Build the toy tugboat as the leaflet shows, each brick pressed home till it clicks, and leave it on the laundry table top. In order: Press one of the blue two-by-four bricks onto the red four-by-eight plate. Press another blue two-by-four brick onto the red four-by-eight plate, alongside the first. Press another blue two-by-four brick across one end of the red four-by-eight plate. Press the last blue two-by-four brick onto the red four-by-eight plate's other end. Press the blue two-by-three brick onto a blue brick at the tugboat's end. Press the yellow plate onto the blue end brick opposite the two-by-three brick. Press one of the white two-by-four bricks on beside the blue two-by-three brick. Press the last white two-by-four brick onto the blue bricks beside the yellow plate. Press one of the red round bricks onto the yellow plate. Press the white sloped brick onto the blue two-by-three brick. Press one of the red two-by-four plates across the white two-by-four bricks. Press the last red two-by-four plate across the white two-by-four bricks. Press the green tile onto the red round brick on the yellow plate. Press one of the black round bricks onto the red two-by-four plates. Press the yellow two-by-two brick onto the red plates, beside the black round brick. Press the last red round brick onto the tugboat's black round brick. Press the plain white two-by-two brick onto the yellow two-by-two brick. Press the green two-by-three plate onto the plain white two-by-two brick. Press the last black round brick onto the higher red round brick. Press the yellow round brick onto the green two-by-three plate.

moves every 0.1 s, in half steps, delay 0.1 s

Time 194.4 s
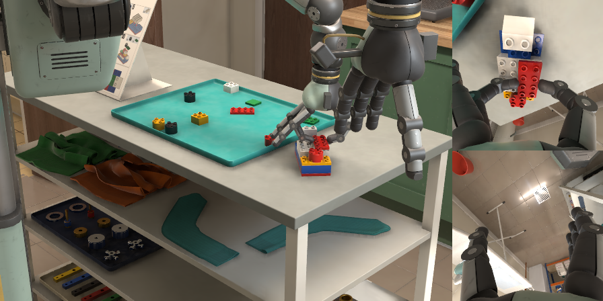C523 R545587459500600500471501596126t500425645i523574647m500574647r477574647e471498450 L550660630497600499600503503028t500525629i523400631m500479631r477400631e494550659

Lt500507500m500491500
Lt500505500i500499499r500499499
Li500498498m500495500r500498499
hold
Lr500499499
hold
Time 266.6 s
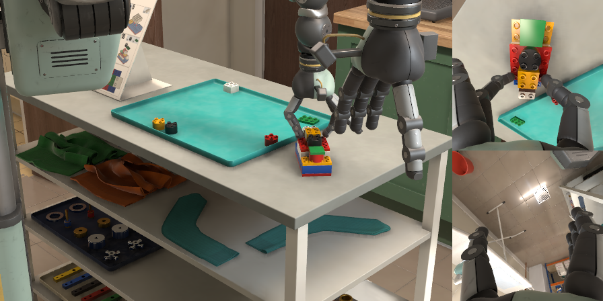C523 R545587459500600500471501596126t500425645i523574647m500574647r477574647e471497450 L547654634504600500400504498042t500531645i523401633m500471647r477400631e488553672

L496488500i500496497r500498498
L498478502498500502500
L498468502498500504500
L498464502500500506500i500498498r500497497e507476488
L498470500500500506500r500496496e509474484
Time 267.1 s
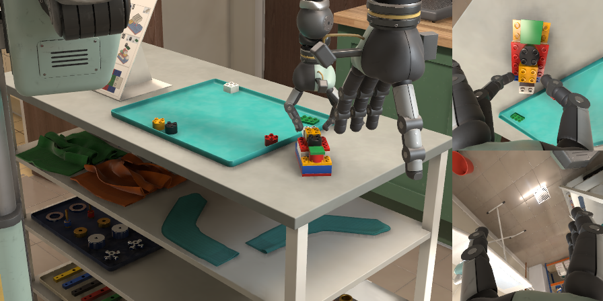C523 R545587460500600500471501596126t500425645i523574647m500574647r477574647e471497450 L546648634502600500400502498042t500531645i523399631m500471647r477401632e488549672

L498482500i500497497r500496496e507482486
L498492502500500502500i500497497
hold
hold
hold
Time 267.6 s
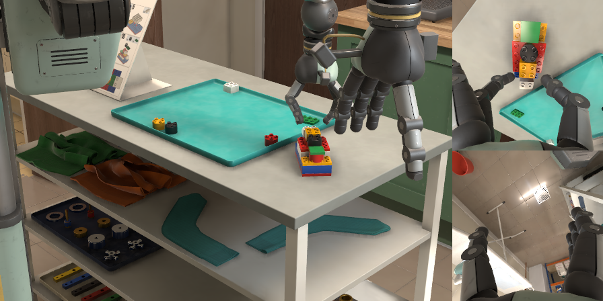C523 R545587460500600500471501596126t500425645i523574647m500574647r477574647e471497450 L547646634500600500400500498042t500531645i523400631m500471647r477401633e489546670

Lt500482500i500496496m500510501r500494494
hold
Lt500483500m500510501
Li500496496m500512499r500494495
Lm500510499
Li500496496r500497497
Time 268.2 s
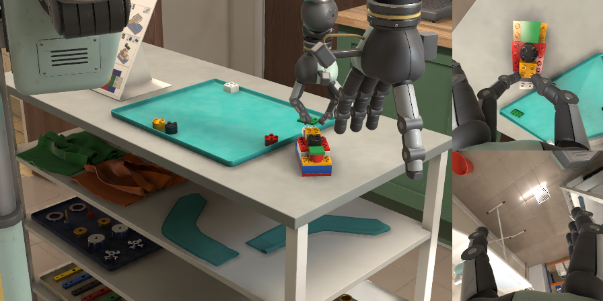C523 R545587459500600500471501596126t500425645i523574647m500574647r477574647e471497450 L547646634500600500400500498010t500513645i523399631m500485648r477398629e489546670

hold
hold
hold
L498508502
L498516502500498498500
L498516500
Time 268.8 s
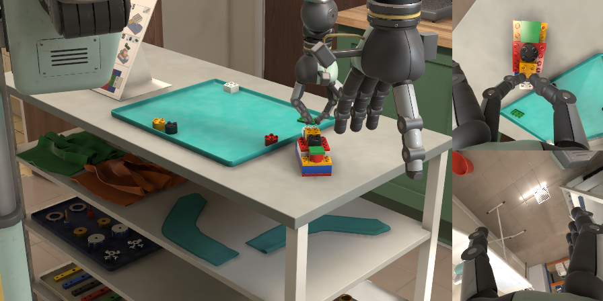C523 R545587459500600500471501596126t500425645i523574647m500574647r477574647e471497450 L547647634500600500400500498004t500511645i523399630m500490647r477396628e489548670

L498512500
L498516502
L496524502
L494530502t500500499
L494532502t500498498
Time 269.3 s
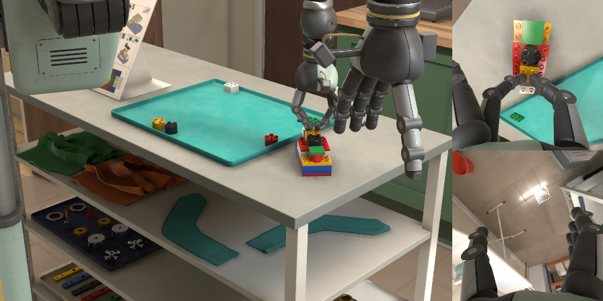C523 R545587459500600500471501596126t500425645i523574647m500574647r477574647e471497450 L547650634501600500400501497003t500513646i523399630m500493645r477396628e489550670

Lt500496498m500496504
L492526502t500493497m500497503
L490512502t500490497m500498503
L488496501t500488496m500499503
L488482503t500487497m500500503
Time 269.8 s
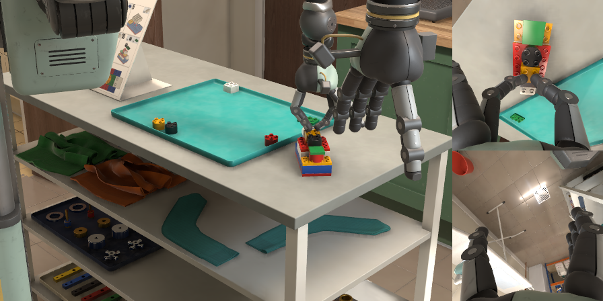C523 R545587459500600500471500596126t500425645i523574647m500574647r477574647e472497450 L547650634501600500400501497003t500512645i523399630m500492644r477396628e489550670

L492472502t500500501m500498502
L496470500t500505502
L496476500m500500499
L496488500
L498496500
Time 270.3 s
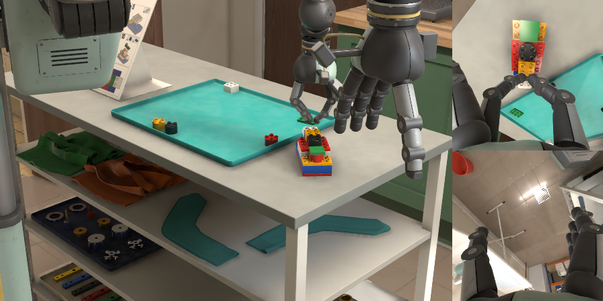C523 R545587459500600500471501596126t500425645i523574647m500574647r477574647e471497450 L546645634500600500400500497002t500510645i523399630m500490647r477396628e488547672

hold
hold
L486496511500510500500t500502500i500498498m500498500r500501501e496490504
L479494519500522500500t500505500m500495501
L475498523500538500500t500509500m500492501
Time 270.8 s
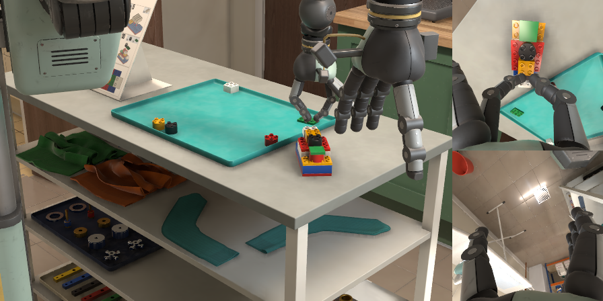C523 R545587459500600500471500596126t500425645i523574647m500574647r477574647e471497450 L545644635500600500400500502005t500512645i523399630m500489646r477396628e487545673

L477504523498554498500t500511500m500489500
L479506521498562498500t500512500m500488500
L479504521500562500500t500512500m500488500e490484510
L479506519500562500500t500509500e490484510
L479506519498562498500e489488513
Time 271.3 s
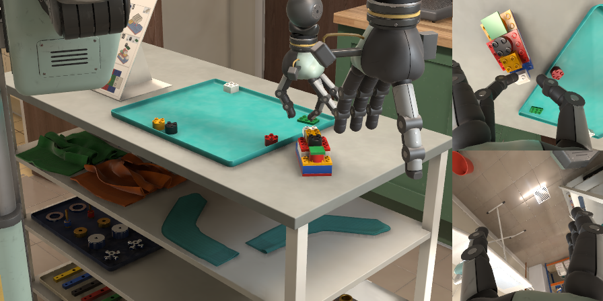C523 R545586460500600499471501596126t500425645i523574647m500574647r477574647e471497450 L539646641501600500414501552035t500526645i523399631m500474647r477397629e483541678

L479506521498562498500
L479506521498562500500
L479506521498562500500
L481506519498562498500
L479508519498562500500e492488506
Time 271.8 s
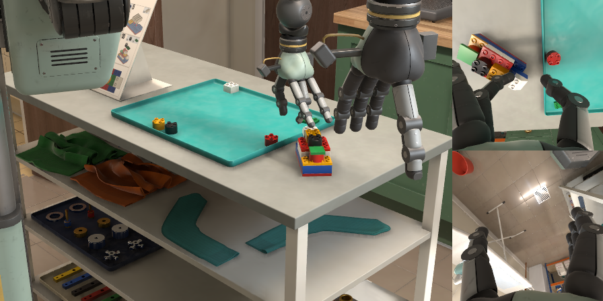C523 R545587460500600500471501596126t500425645i523574647m500574647r477574647e471497450 L534648646501600498458503591041t500530645i523399631m500471647r477397629e479539683

L479508519498562500500e492494506
L481508517498562500500e489508515
L479508519498562500500
L481510519498564500500e491508512
L481512519498564500500e492514510
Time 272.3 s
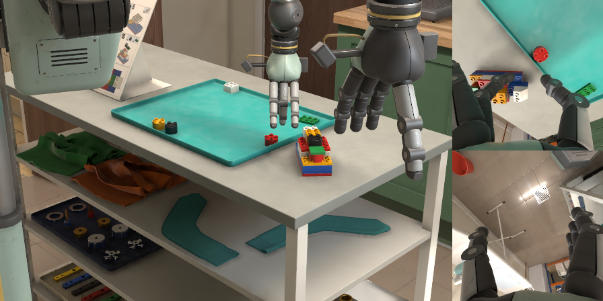C523 R545587459500600500471501596126t500425645i523574647m500574647r477574647e471497450 L529650650499600496516504599041t500530645i523399631m500471647r477397629e475539686

L483512517498562500500e494512508
L483514517498562500500e494516508
L483520515500560500500e498516504
L483526515500556500500e498522506
L488528511498536500500e500530504
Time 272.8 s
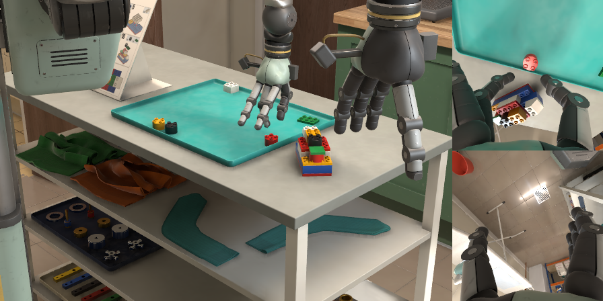C523 R545587459500600500471500596126t500425645i523574647m500574647r477574647e471497450 L525655655497600497567505574041t500530645i523399631m500471647r477397629e474543689

L494528504498514500500e502528502
L496518502e504516498
Le504506496
hold
hold
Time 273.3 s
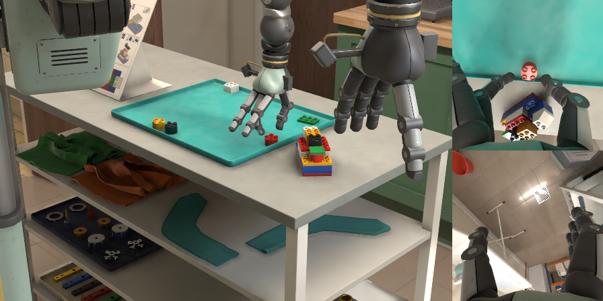C523 R545587460500600500471501596126t500425645i523574647m500574647r477574647e471497450 L524660656496600496575505566041t500530645i523399631m500471647r477397629e474547689

L500510498
L502522498
L502524498
L500520500
L498516502
